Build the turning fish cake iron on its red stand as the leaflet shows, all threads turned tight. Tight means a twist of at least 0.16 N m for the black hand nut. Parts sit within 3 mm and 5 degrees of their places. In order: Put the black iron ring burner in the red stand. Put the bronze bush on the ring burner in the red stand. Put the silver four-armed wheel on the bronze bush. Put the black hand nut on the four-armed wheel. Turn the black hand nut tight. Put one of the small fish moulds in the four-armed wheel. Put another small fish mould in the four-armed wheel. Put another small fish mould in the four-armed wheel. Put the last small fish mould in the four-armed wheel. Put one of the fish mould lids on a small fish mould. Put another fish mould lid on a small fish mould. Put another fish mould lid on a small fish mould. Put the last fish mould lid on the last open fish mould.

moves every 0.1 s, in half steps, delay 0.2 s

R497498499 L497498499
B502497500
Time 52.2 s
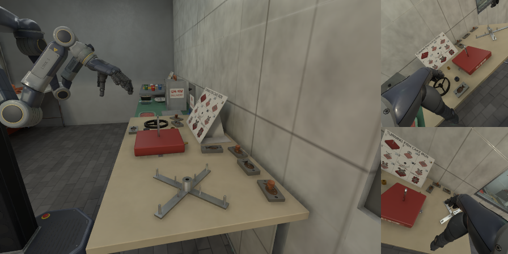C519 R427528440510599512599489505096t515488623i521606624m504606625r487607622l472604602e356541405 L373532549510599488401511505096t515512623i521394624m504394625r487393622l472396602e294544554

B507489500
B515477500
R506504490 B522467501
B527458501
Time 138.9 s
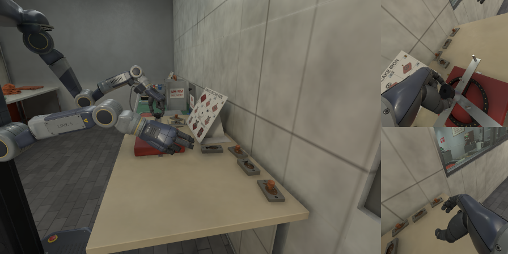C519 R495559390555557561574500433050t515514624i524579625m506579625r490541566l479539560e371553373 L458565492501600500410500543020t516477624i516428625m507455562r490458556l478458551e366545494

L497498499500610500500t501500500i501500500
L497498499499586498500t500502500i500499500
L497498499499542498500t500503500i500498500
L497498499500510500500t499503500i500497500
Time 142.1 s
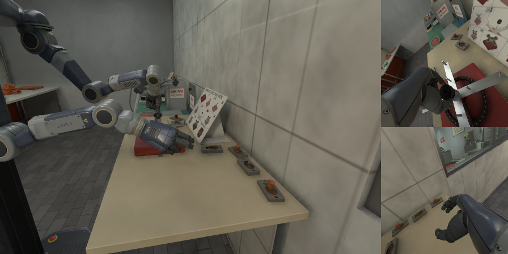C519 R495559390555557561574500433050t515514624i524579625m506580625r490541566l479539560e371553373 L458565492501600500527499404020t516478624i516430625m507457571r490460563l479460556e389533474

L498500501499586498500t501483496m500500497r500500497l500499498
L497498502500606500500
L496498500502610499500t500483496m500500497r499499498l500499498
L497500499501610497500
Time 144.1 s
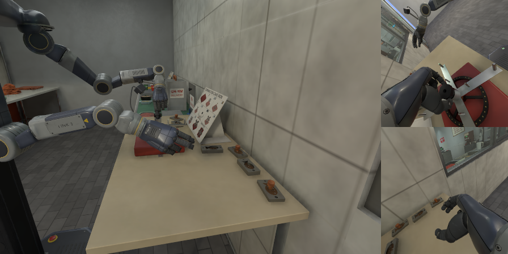C519 R495559390555557561574500433050t515514624i524579625m506579625r490541566l479539560e371553373 L458565492501600500488501599024t515479624i516425625m506455563r490457556l478458551e385527505

Li500498500m500501507r500502506l500501504
L499500498500492500500m500500506r500500504l500501502
L498500497500456500500i499500500r500500504l500500502
L496498498501416502500r500500502l501502503
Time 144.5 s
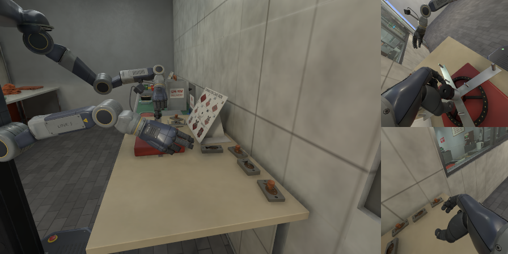C519 R495559390555557561574500433050t515514624i524579625m506579625r490541566l479539560e371553373 L458565493501600499489501599030t515485624i516421625m506457570r490459560l478459554e385527505

L496498500498396501500m500500501r500500502
L496498500498394501500r500500502l501501503
L497498499500394500500r500500502
L501498497500394500500r500501501
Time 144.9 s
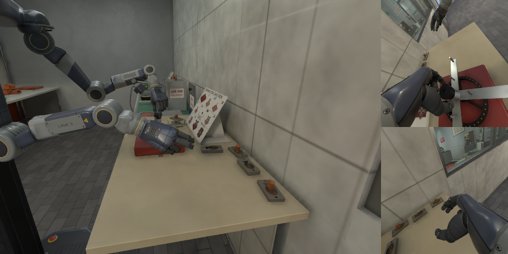C519 R495559390555557561574500433050t515514624i524579625m506579625r490541566l479539560e371553373 L458565492500600499440501580031t515485624i515421625m506457574r490459564l479461558e374538501

L501500497498394501500
L499500498499394503500
L499498498501394502500
L499498498501394502500
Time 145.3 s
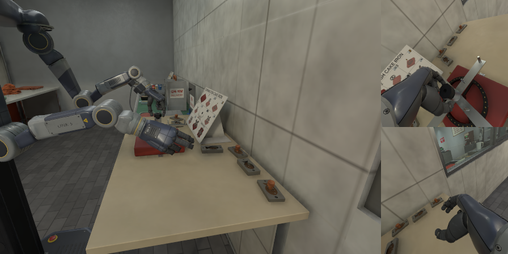C519 R495559390555557561574500433050t515514624i524579625m506579625r490541566l479539560e371553373 L458565492501600498401501512031t515485624i515421625m506457574r490460566l479461559e363547491

L499500498501394502500
L499500498501394502500
L499500498501394502500e572466480
L499498498499394503500t500496500i500504500
